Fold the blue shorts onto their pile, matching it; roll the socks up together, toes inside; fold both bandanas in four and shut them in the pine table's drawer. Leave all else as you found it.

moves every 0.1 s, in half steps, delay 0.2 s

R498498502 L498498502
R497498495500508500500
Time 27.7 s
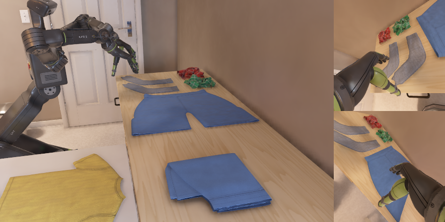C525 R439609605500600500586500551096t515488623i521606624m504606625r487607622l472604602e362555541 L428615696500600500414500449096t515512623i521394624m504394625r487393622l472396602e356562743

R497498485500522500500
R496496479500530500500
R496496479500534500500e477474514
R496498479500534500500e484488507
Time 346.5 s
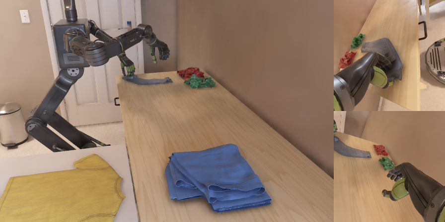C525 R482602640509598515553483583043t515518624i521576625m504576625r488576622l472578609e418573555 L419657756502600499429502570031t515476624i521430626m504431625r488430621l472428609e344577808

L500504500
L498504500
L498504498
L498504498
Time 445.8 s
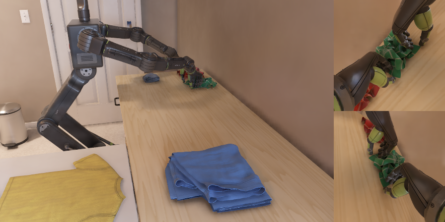C525 R535661695504600507550492586013t515528625i521556626m504557625r488559622l472561609e467600621 L528658722508600499401508507019t514474625i521440625m504441625r487441622l472438609e440587764

R501502504505500495500t500508499i500494498m500495500r500494500l500494500 L504504501502500492500t500494500i500505500m500505500r500506500l501505500
R501502504505500495500t500507499m500495500r500494500l500494500 L504502501502500492500t500494500i500506500m500505500r500506500l500505500
R500502502505500497500t500506500m500496500r500495499l500495500 Lt500493500i500506500m500505500r500505500l500505500
Rt500506500 Lt500493500i500506499m500505500l500505500
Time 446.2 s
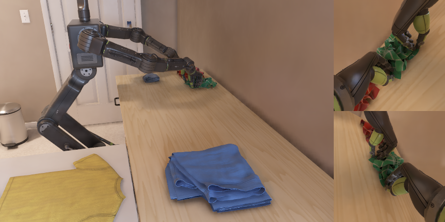C525 R536661696506599511550487586000t515536625i521548625m504550625r488552622l472554610e467601620 L529658722513599499401513507006t515467625i521446626m504447626r487448622l473444609e439588765

Rt500507500 Lt500493500i500504499
R498502500t500508499 L500504502t500492499
Rt501510497m501498499 Lt500491499
Rt502523490i499489496m501494497 L498504502t501489496i499505498m500503498
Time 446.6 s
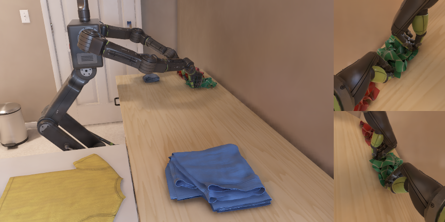C525 R536661697507599513550485585000t515539626i521549625m504547625r488547621l472549610e467601620 L530658722514599500401514507000t515462626i521451625m504452626r487453622l472450609e439588765

Rt504535482i498482492m501491495 Lt503476490i498513495m501507496
Rt505536479i497479490m501490494 Lt505462481i497520490m501510494
Lt506460480i498522489m501511494
Ri497479490
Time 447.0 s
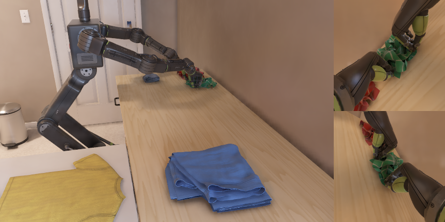C525 R536661697507599513550485585000t514545624i522550626m503546625r488547621l472549610e467602620 L530658722514599499401514507000t514458625i520450625m504453626r487453622l472451609e439588765

Rt506531482
Rt506531482
hold
Lt506466481
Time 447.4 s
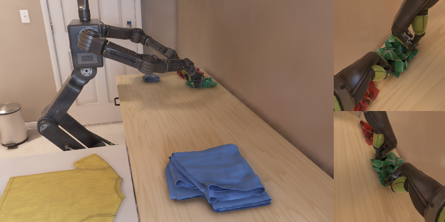C525 R536661697507599513550485585000t514547623i522550626m504546625r488547621l472549610e467602620 L530659722514599500401514507000t514453624i522449626m504452626r487453622l472451609e439588765

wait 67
R496490499 L496492501
R495484497 L494486501
R495480495 L494480499498500498500
R495482497 L492480498
R495482495 L494480499
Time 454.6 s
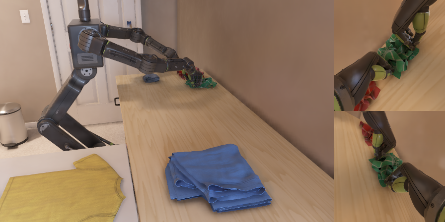C525 R536659696508599513550485585000t514547623i522550626m504546625r488547621l472549610e467601618 L529657723515599499401515507000t514453624i522449626m504452626r487453622l472451609e438588766

R495484495t501496501i499499499m500502500r500502500l500501500 L494482499t501503500i499501499m500497499r500496500l500498500
R495488497t500495501i499501500m500504500r500504500l501504500 Lt501504500l500496500
Li499501499
Rt500506498i500496499m500501500 L498498500t503482493i498511496m501504498
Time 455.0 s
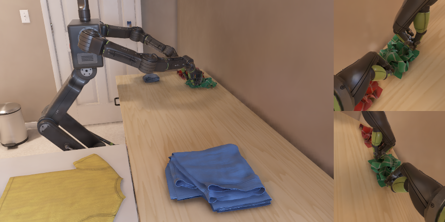C525 R535657695507599513550485585000t514545624i522552626m504547625r488548621l472549610e467600616 L528654723515599499401515507000t514456625i522448626m504451625r487451622l472450609e438586768

Rt500503498i500497499m500501500 Lt504475489i498514494m501506497
Rt500502499 Lt503485494i499510496m501504498
R498498500 Lt502498499i501504499m500501500
Rt500502499 Lt501500499i502503499m499500500
